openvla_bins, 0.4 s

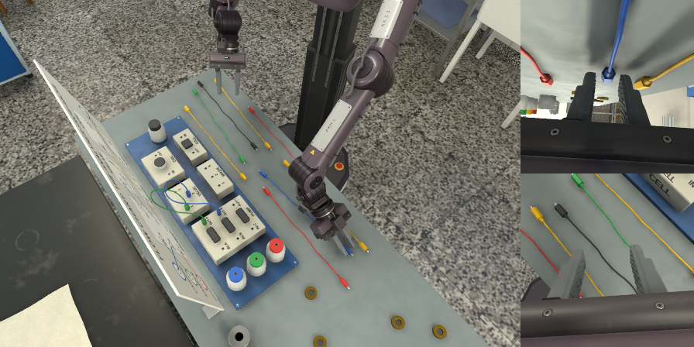R -104 -268 1217, -3 90 43, -100 -4 2, 46. L 248 211 1078, 53 81 25, 72 -58 37, 23. Base. Camera 1046, 1 -52 -85

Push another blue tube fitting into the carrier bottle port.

128 128 128 128 128 128 106 129 131 131 128 128 128 54 128 128 128
